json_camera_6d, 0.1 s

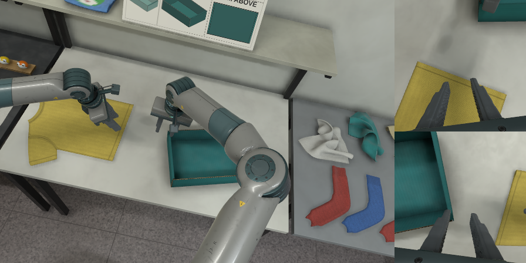R -114 -4 1015, -27 41 87, -94 -30 -15, 40. L -295 -35 1029, 15 38 91, 30 86 -40, 42. Base. Camera 1745, 14 -52 -84
{"right": {"position": [-0.114, -0.004, 1.015], "rotation": [-0.201, 0.862, -0.465, -0.941, -0.302, -0.151], "gripper": 0.040}, "left": {"position": [-0.295, -0.035, 1.029], "rotation": [0.942, -0.336, -0.013, 0.302, 0.863, -0.404], "gripper": 0.042}, "base": [0.000, 0.000, 0.000]}

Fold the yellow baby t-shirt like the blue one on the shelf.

{"right": {"position": [-0.120, -0.005, 1.015], "rotation": [-0.240, 0.863, -0.444, -0.951, -0.301, -0.072], "gripper": 0.040}, "left": {"position": [-0.309, -0.057, 1.045], "rotation": [0.855, -0.518, 0.017, 0.489, 0.795, -0.358], "gripper": 0.042}, "base": [0.000, 0.000, 0.000]}
